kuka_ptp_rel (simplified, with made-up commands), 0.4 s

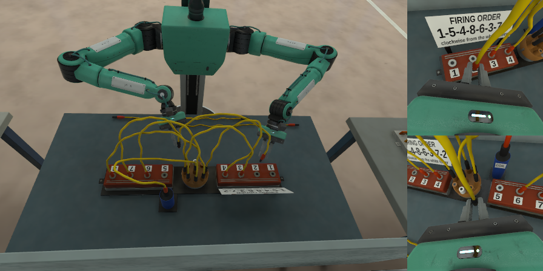R joints 99 39 -100 118 52 -62 69, 622 -74 168, 65 27 -71, 38 -92 0, 14. L joints 104 63 -111 111 67 -40 38, 671 295 145, 66 -27 -70, -38 -93 1, 14. Torso joints 574. Base. Camera 1135 -39 945, -58 8 -81, 4 100 7

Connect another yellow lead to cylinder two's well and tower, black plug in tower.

R: PTP_REL {A1 -2.99, A2 -8.48, A3 0.48, A4 -11.57, A5 -1.49, A6 -0.28, A7 0.92}
R: GRIP(0.4)
L: PTP_REL {A1 -3.63, A2 -6.07, A3 1.22, A4 -6.08, A5 -4.32, A6 -0.19, A7 6.12}
L: GRIP(0.3)
